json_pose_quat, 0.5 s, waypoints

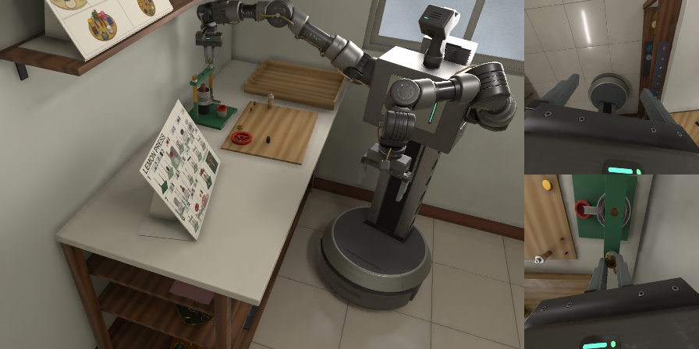R 298 -859 232, 0 0 -100, 57 -82 0, 16. L 607 102 234, 0 0 -100, 0 -100 0, 110. Base. Camera 1576 373 1001, -64 -46 -62, -61 79 5
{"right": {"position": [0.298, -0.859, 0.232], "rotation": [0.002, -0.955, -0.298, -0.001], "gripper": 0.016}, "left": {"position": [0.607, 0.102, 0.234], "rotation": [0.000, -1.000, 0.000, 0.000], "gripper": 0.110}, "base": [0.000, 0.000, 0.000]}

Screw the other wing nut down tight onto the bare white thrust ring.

{"right": {"position": [0.298, -0.859, 0.225], "gripper": 0.000}}
